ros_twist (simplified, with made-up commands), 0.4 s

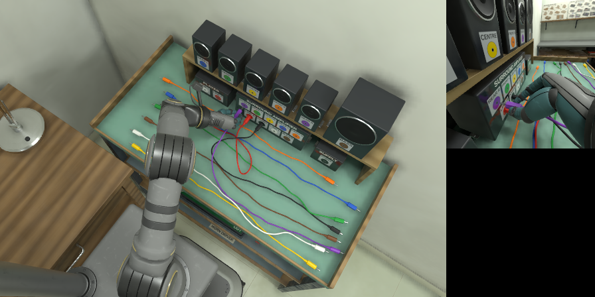R 562 101 83, 75 -7 -66, -5 -100 5, 3, tips 13 27 104, 13 48 106, 6 37 55. Base. Camera 111 -148 1062, 32 21 -92, 56 -83 0

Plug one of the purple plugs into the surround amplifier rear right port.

twist: {linear: {x: 0.008, y: 0.000, z: -0.003}, angular: {x: 0.00, y: 0.00, z: 0.00}}
gripper: {position: 0.000}
thumb: {thumb_x: 0.000, thumb_y: 0.000, thumb_z: 0.000}
index: {index_x: 0.000, index_y: 0.000, index_z: 0.000}
middle: {middle_x: 0.000, middle_y: 0.000, middle_z: 0.000}
cmd_vel: {linear: {x: 0.000, y: 0.000}, angular: {z: 0.000}}
